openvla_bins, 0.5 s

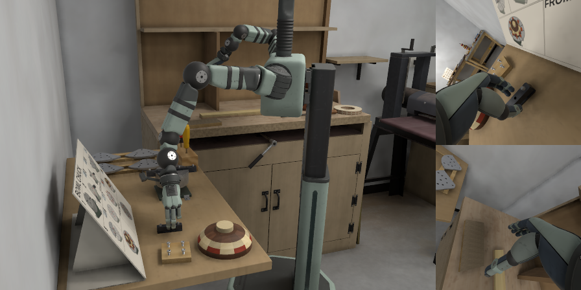R -29 -334 2040, -1 94 33, -93 -12 33, 81, tips 13 -10 103, 18 89 104, 3 90 105, -11 90 102. L -149 242 1253, 1 95 31, -23 -30 92, 28, tips 13 -19 104, 20 -60 105, 6 -60 106, -8 -34 56. Base. Camera 654, 1 -95 -32

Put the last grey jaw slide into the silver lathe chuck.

128 128 128 128 128 128 255 128 128 128 128 128 128 128 128 128 128 128 128 127 135 130 128 128 128 83 128 128 128 128 129 128 127 130 128 128 128 128 128 128 128
